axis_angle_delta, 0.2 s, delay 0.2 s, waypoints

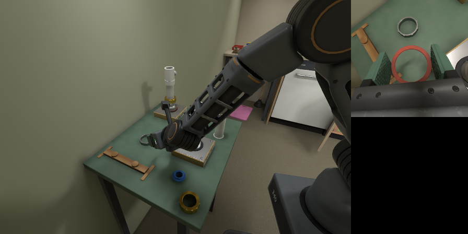R 563 -151 114, 56 -59 -59, -72 -69 0, 70. Camera 404 302 513, 18 -81 -55, -98 -21 -1

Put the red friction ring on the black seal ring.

position: -7.9 -5.1 2.4; rotation: -0.02 0.01 -1.00 16.1; gripper: 6.9
